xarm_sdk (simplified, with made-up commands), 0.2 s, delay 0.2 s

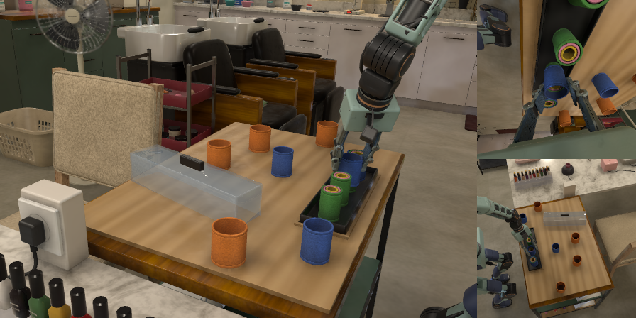R 403 -50 79, 22 -40 -89, 87 49 -1, 48. Base. Camera 231 885 443, 40 -84 -37, -90 -44 4
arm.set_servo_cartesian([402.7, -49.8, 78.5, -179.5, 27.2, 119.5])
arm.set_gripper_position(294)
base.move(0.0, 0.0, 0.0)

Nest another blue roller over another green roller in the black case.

arm.set_servo_cartesian([403.0, -49.0, 63.4, -179.7, 27.2, 119.5])
arm.set_gripper_position(237)
